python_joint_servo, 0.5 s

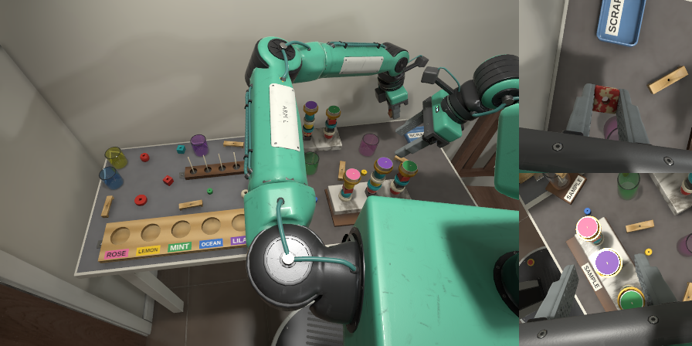R joints 117 33 -105 125 -74 48 6, 440 14 269, 6 49 -87, 99 -13 0, 61. L joints 99 13 -112 73 113 -53 158, 700 -40 131, 10 -36 -93, -96 -27 0, 23. Torso joints 634. Base. Camera -59 250 788, 57 13 -81, 15 -99 -4
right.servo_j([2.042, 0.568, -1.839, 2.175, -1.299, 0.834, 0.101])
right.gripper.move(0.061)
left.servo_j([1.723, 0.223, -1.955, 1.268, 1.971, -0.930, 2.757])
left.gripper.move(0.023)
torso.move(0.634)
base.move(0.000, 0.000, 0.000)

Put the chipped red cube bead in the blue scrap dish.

right.servo_j([2.041, 0.568, -1.840, 2.176, -1.301, 0.833, 0.102])
left.servo_j([1.598, 0.061, -1.948, 1.069, 1.936, -0.898, 2.716])
left.gripper.move(0.010)
